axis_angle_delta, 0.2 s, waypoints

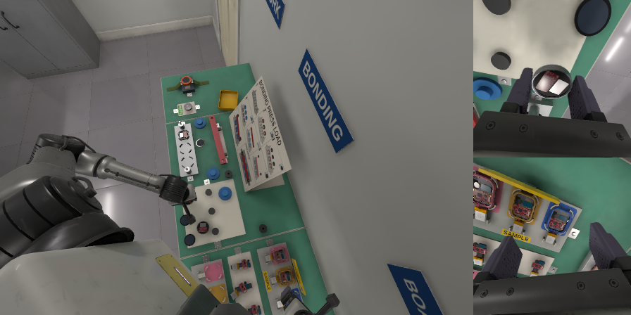R 160 -265 117, 18 -6 -98, -7 -100 5, 94. L 160 270 69, 0 0 -100, -84 54 0, 51. Base. Head 41 69. Camera 202 36 845, 27 24 -93, 65 -76 0

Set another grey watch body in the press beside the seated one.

right position: 0.0 0.1 0.1; rotation: 0.75 0.56 0.37 0.4
left position: 5.5 7.4 3.0; rotation: 0.13 0.00 0.99 5.6; gripper: 4.8
base: 0.0 0.0 0.0
